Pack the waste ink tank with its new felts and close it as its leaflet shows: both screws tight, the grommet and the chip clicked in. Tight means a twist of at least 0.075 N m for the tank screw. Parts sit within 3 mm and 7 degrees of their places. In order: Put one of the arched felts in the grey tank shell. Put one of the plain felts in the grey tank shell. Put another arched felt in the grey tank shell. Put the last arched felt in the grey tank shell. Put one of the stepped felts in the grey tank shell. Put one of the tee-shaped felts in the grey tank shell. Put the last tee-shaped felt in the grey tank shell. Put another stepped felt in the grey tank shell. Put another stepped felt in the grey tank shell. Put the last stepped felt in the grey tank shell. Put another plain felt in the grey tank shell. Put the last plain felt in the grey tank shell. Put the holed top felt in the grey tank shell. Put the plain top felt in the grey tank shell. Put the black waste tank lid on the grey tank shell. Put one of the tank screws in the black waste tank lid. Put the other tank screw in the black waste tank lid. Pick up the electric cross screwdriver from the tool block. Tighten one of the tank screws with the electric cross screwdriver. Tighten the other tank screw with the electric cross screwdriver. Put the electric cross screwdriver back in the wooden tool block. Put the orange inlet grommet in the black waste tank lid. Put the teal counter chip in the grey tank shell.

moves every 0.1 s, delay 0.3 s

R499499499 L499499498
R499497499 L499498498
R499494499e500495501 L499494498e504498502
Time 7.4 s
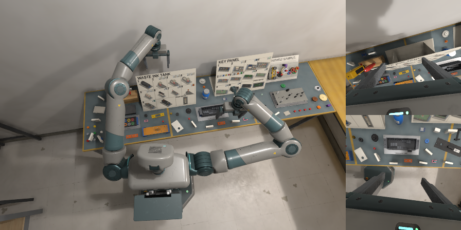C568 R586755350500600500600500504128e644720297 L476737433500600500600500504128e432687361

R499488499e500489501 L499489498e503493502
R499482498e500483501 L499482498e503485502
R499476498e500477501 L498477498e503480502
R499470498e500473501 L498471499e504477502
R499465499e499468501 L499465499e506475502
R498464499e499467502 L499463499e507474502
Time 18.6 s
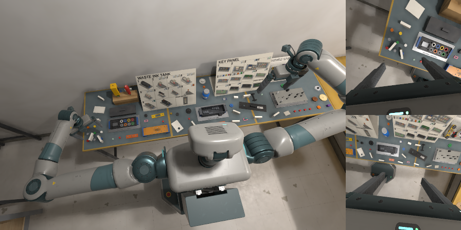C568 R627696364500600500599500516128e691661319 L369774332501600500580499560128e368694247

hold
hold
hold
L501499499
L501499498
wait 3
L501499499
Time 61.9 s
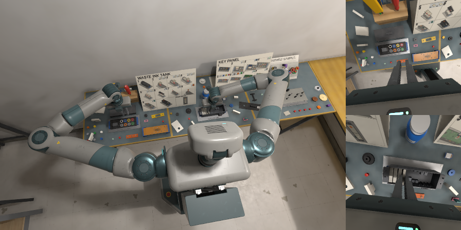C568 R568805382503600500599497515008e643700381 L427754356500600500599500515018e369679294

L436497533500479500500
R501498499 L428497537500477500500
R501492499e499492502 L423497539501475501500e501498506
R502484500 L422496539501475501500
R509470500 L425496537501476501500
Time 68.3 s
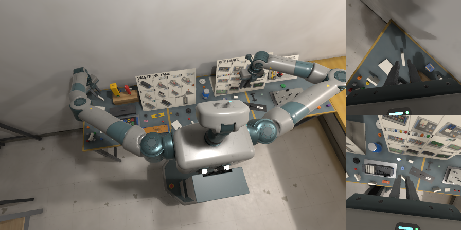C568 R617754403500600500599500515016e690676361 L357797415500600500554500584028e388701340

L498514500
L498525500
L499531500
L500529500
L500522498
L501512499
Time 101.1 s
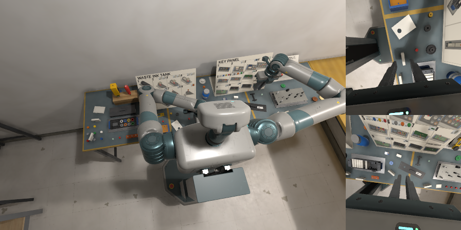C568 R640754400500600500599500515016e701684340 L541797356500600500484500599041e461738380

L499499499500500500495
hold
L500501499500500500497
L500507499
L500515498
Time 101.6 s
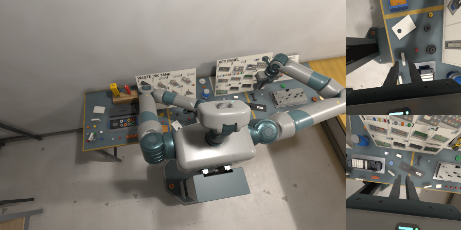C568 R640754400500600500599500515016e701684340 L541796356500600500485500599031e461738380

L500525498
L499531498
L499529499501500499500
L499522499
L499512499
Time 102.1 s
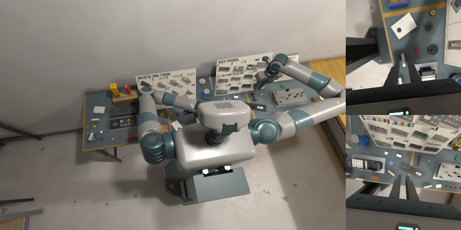C568 R640754400500600500599500515016e701684340 L541802356499600500485500599028e460740379

hold
L499501499
hold
L499499499500500500472
hold
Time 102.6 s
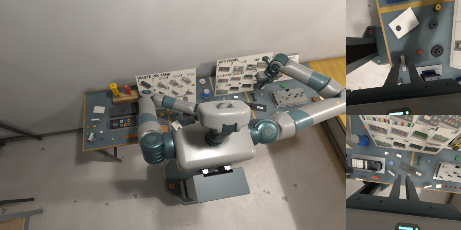C568 R640754400500600500599500515016e701684340 L541809356500600500485500599028e459744376

hold
hold
hold
hold
L500491499
L500481499
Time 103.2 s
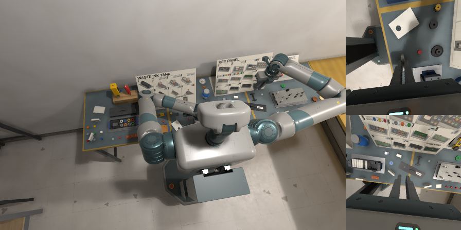C568 R640754400500600500599500515016e701684340 L541809356500600500485500599008e459744376

L502464501500503500500
L506454503500507501500
L515455510500517502500
L524466516500527503500
L529479521500533503500
L531488523500536503500
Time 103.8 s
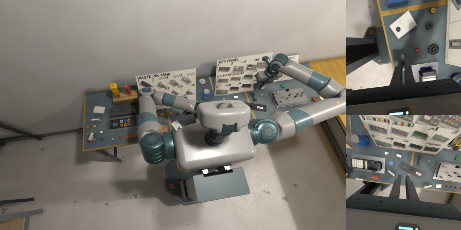C568 R640754400500600500599500515016e701684340 L542800356500600500487500599007e461740379

L534492525501539502500
L537494527501542502500
L536495526502541502500
L533497524502537502500
L530498521502534501500
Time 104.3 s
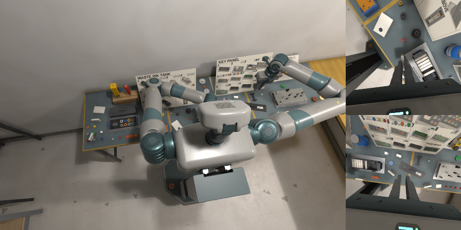C568 R640754400500600500599500515016e701684340 L553791365496600501529500596007e474727387

L528499520502532501500
L530499522503534501500
L532501524503536501500
L533501524503536501500
L530502522503533501500
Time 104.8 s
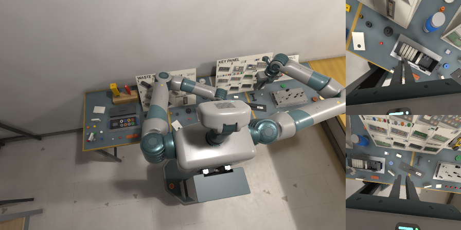C568 R640754400500600500599500515016e701684340 L566790374495600505573500568007e487717390

L526501518503528500500
L520501514502523500500
L512500509501515499500
hold
L501499501
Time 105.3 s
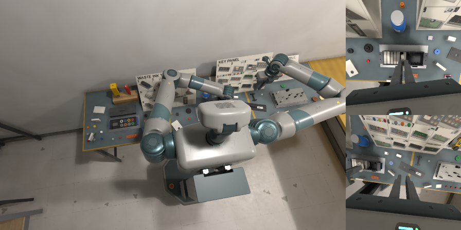C568 R640754400500600500599500515016e701684340 L579791384496599511596501528007e498711391

hold
hold
L500504498501500501500
L500510498
L500516497
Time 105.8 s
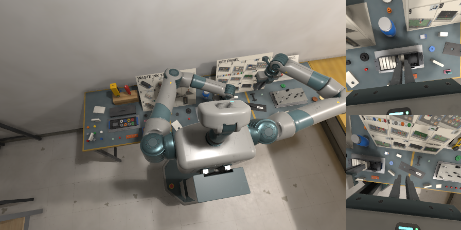C568 R640754400500600500599500515016e701684340 L582791386499599512599500515007e500710391

L499518497500500501500
L499517496
L499514495
L500512495498500500500
L500510496496500499500
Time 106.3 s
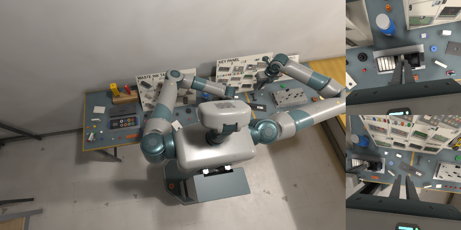C568 R640754400500600500599500515016e701684340 L582796386497599512599501515007e501713390

L500508499492500499500
L499508500490500498500
L499509500491500499500
L499511500494500499500
L499509499
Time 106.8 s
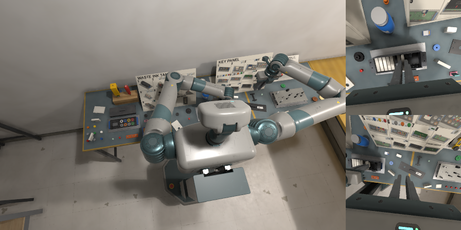C568 R640754400500600500599500515016e701684340 L582801385497600507599502515007e501716389

hold
hold
hold
hold
L499499499500500500510
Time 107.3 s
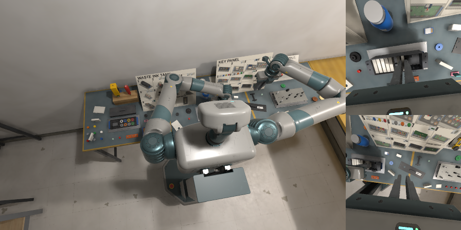C568 R640754400500600500599500515016e701684340 L582805385498600500599502515007e500719388

L499499499500500500509
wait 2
L499494499
L499486499
L496479498500498500500
L489477497500496500500
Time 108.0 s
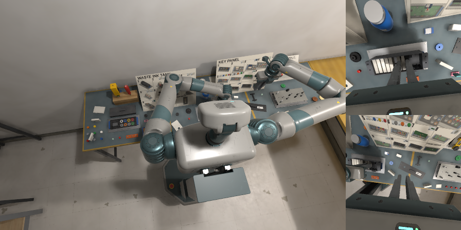C568 R640754400500600500599500515016e701684340 L582805385498600500599502515016e500719388

L474481494500491500500
L454487490500485500500
L434493487500479500512e437505504
L420496484500474500500
L413498482500471500500
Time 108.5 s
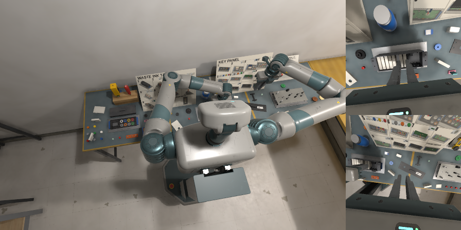C568 R640754400500600500599500515016e701684340 L580798385498600500598502519016e497716390

L411499481500470500500
L410500480500470500500
L410500480499470500500
L409500481499470500500
L409499481499470500500
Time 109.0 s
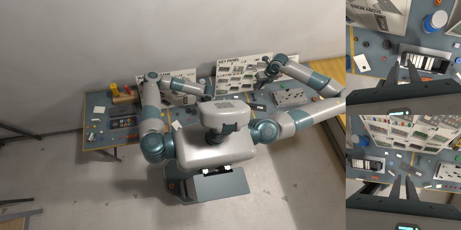C568 R640754400500600500599500515016e701684340 L550797379499600500586501551028e467718390

L409499481500470501500
L409499481500470501500
L410500481500470501500e414491440
L410500481500470500500e416486431
L410499481500469500500
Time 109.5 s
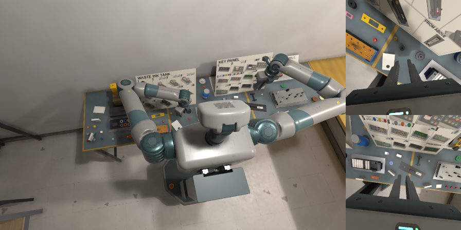C568 R640754400500600500599500515016e701684340 L514797372500600500558500581028e430719377

L410499480500469500500
L410499480500470500500
L410499479500470501500
L410500478500470501500e452471405
L410500477500470501500e461468405
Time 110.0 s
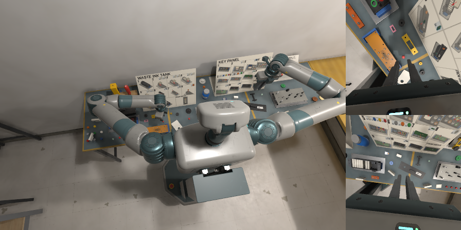C568 R640754400500600500599500515016e701684340 L478797365501600500520500598028e396714348

L410499478500470500500e470466406
L411499478500470500500
L411499477500470500500
L411499477500470501500
L411499477500470501500
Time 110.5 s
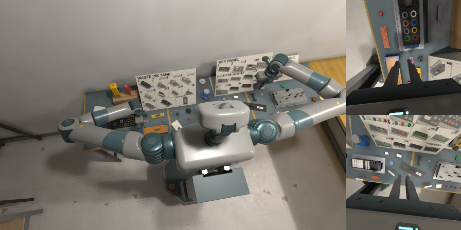C568 R640754400500600500599500515016e701684340 L443797356500600500478500598028e377703310

L411499478500470501500
L411499478500470501500
L411499477501470501500
L411498477501470501500
L411498477501470501500e504491473
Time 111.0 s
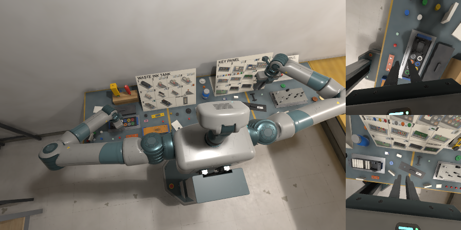C568 R640754400500600500599500515016e701684340 L407797348501600500440501580028e374692279

L413499478500471501500e503495481
L417499479500472501500e501499489
L430499482500476501500e501500495
L447499486500482501500
L466499491500489501500
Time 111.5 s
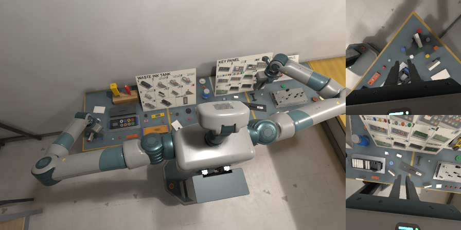C568 R640754400500600500599500515016e701684340 L372797339501600500413500549028e376687265

L483499495500494501500
hold
hold
hold
hold
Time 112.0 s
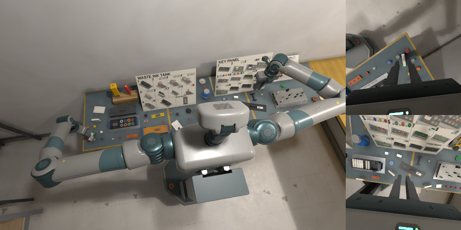C568 R640754400500600500599500515016e701684340 L351797333501600500404501527028e376687264

hold
L501499499
L502499499
hold
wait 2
L501506499
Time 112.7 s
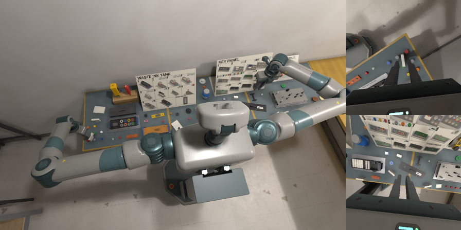C568 R640754400500600500599500515016e701684340 L351797333500600500403500526028e376687264

L502515499
L502525499
L501531500
L500528500
L500522499
L501512499
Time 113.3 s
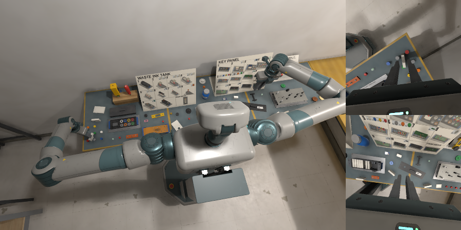C568 R640754400500600500599500515016e701684340 L351800333500600500403500526028e375688266

hold
hold
hold
L501499499500500500472
hold
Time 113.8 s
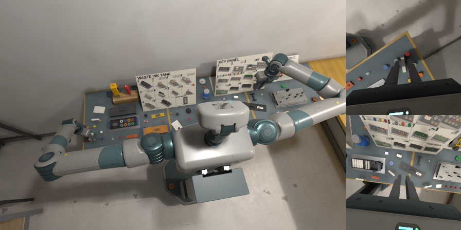C568 R640754400500600500599500515016e701684340 L351809333500600500403500526028e375690270

hold
hold
hold
hold
L500490499
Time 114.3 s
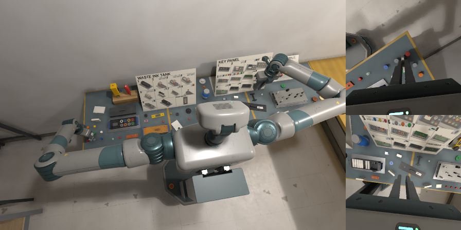C568 R640754400500600500599500515016e701684340 L351809333500600500403500526008e375690270

L501480500
L502465500501501500500
L507455501501503500500
L524458504500509500500
L543467508500516500500e502497485
L564481513499523500500
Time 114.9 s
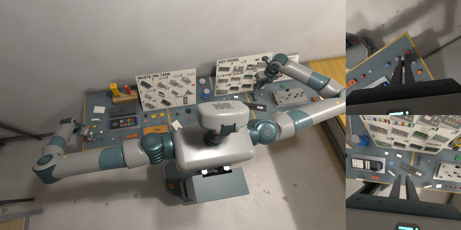C568 R640754400500600500599500515016e701684340 L351803334500600500404500526008e375688267

L578490517500529500500
L587496519500532500500
L591498519500533499500
L592498519500534499500
L592498519500534499500
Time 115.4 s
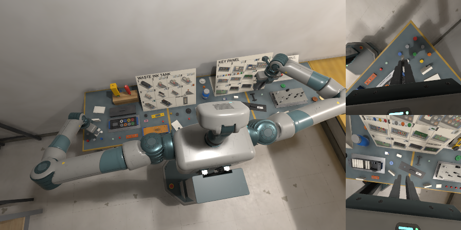C568 R640754400500600500599500515016e701684340 L371792338499600500414499551008e376686262

L592498519500534499500
L591498519500534499500
L591498519500534499500e499524569
L591498519500534500500
L591498519500534500500
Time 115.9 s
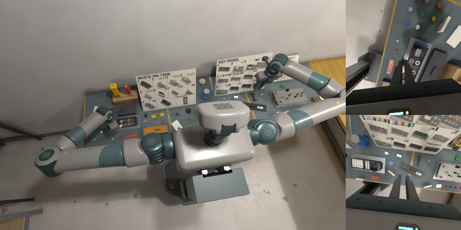C568 R640754400500600500599500515016e701684340 L408792347499600501446499584008e374690274

L591498519500533500500
L591498519499533499500e527530602
L592498519499534499500e538530606
L591498519500534500500e549528607
L591498518500534500500e559525604
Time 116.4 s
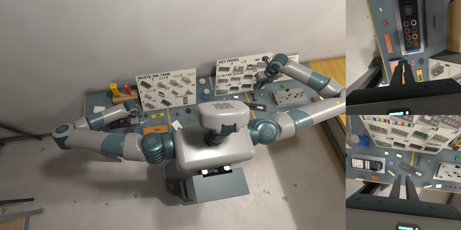C568 R640754400500600500599500515016e701684340 L444791355499600501490499600008e375701305

L591498518500534500500e570521600
L591498519500534499500e577516592
L591498519500534499500e583511584
L591498519500534499500
L591498519501534499500
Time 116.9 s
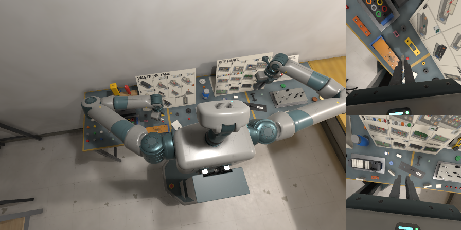C568 R640754400500600500599500515016e701684340 L480791363499600500537500593008e395712347

L591498518500533499500
L590498518501533499500
L589497518500533499500
L587497518501533499500
L583498517501531499500
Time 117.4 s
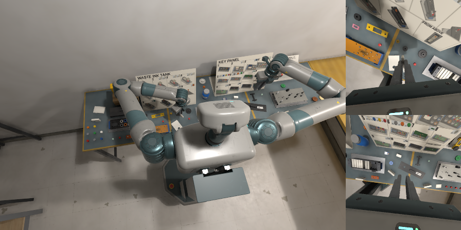C568 R640754400500600500599500515016e701684340 L517791372499600500575501566008e430716378

L571498514501526499500
L559499512501521499500
L549499511501516499500
L546500510500513499500
L545502509
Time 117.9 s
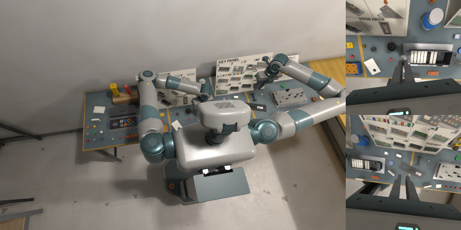C568 R640754400500600500599500515016e701684340 L550790379499600500596501529008e464714390

L543503509
L538504507
L530503506
L519502503
hold
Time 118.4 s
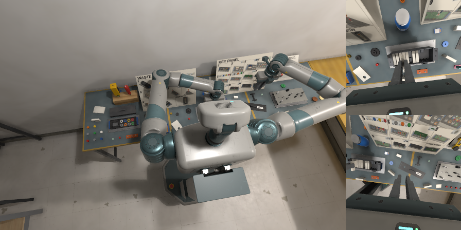C568 R640754400500600500599500515016e701684340 L569791384499600499599501516008e483713392

hold
hold
hold
hold
hold
